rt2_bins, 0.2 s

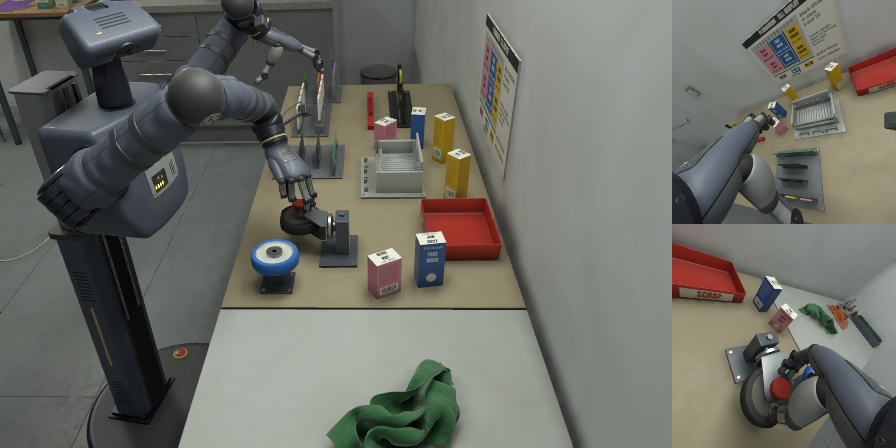R 427 31 117, 0 0 -100, 74 -67 0, 44, tips 15 18 124, 24 76 125, 6 76 125, -10 40 66, -21 39 60. L 345 293 302, 0 0 -100, -79 -61 0, 96, tips 15 36 106, 21 -129 107, 4 -130 108, -13 -131 104, -31 -125 83. Base. Camera 776 -1053 801, -20 81 -55, 98 22 -3

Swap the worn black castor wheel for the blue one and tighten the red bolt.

0 128 128 128 127 128 92 180 128 136 128 128 120 128 128 120 128 128 128 128 128 128 128 128 128 128 128 128 128 0 128 128 128 128 128 128 128 128 128 128 128 128 128 128 128 128 128 128
